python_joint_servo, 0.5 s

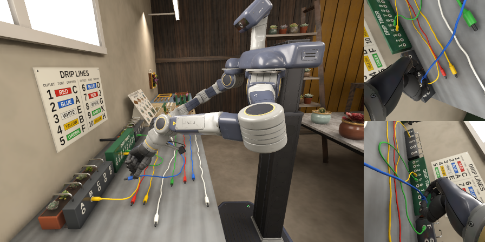R joints 52 62 -107 99 -4 -28 33, 576 -94 85, 68 -6 -73, 47 80 37, 2, tips 17 34 107, 19 57 108, 6 45 62, -10 43 56, -22 42 51. L joints 63 79 -102 95 48 -47 -34, 570 329 83, 46 58 -67, -47 80 37, 1, tips 18 -36 106, 18 -59 108, 6 -45 63, -10 -43 56, -22 -41 51. Torso joints 561. Base. Camera 366 846 458, 3 -95 -30, -100 -2 -4
right.servo_j([0.908, 1.088, -1.863, 1.735, -0.066, -0.481, 0.567])
right.gripper.move(0.002)
right.move_thumb(0.017, 0.034, 0.107)
right.move_index(0.019, 0.057, 0.108)
right.move_middle(0.006, 0.045, 0.062)
right.move_ring(-0.010, 0.043, 0.056)
right.move_little(-0.022, 0.042, 0.051)
left.servo_j([1.104, 1.371, -1.779, 1.655, 0.846, -0.819, -0.601])
left.gripper.move(0.001)
left.move_thumb(0.018, -0.036, 0.106)
left.move_index(0.018, -0.059, 0.108)
left.move_middle(0.006, -0.045, 0.063)
left.move_ring(-0.010, -0.043, 0.056)
left.move_little(-0.022, -0.041, 0.051)
torso.move(0.561)
base.move(0.000, 0.000, 0.000)

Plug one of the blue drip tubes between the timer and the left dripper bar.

right.servo_j([0.696, 1.236, -1.878, 1.460, 0.030, -0.066, 0.547])
right.gripper.move(0.000)
right.move_thumb(0.020, 0.053, 0.095)
right.move_index(0.023, 0.039, 0.096)
right.move_little(-0.021, 0.041, 0.051)
left.servo_j([1.037, 1.379, -1.772, 1.454, 1.431, -0.585, -1.295])
left.gripper.move(0.000)
left.move_thumb(0.021, -0.056, 0.093)
left.move_index(0.022, -0.040, 0.095)
left.move_little(-0.021, -0.041, 0.051)
